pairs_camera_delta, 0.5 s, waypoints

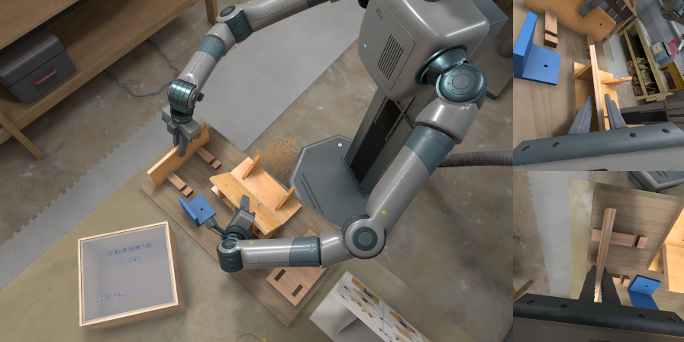R -260 -67 1314, -19 59 79, 74 61 -28, 12. L -46 104 1245, 7 -45 89, 51 -75 -42, 29. Base. Camera 1254, 2 -43 -90

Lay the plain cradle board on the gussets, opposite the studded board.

R: position x=+0 y=-6 z=-13 rotation rx=-0.2 ry=+0.1 rz=+0.4 grip=-11 | L: position x=-2 y=+7 z=-19 rotation rx=+0.0 ry=+0.0 rz=+0.1 | base forward=+0 left=+0 turn_left=+0.0
